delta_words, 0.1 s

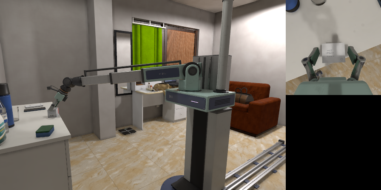R -655 303 1172, -56 82 -13, -23 0 97, 84. Base. Camera 1212, 0 17 99, 100 0 0

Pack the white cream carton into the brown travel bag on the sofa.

R down 13
